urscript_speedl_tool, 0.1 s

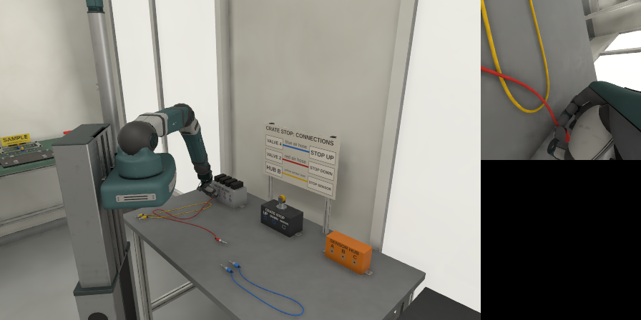R -141 773 1625, 59 80 12, -57 32 75, 0, tips 18 37 105, 19 53 108, 6 43 72. Base. Camera 1625, 0 33 94, 100 1 0

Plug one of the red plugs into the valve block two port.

speedl(in_tool([0.000, 0.000, 0.000, 0.00, 0.00, 0.00]), a=5)
rq_move(254)
set_thumb([-0.006, -0.027, 0.017])
set_index([-0.005, 0.024, 0.017])
set_middle([0.000, 0.001, -0.018])
set_base([0.000, 0.000, 0.00])
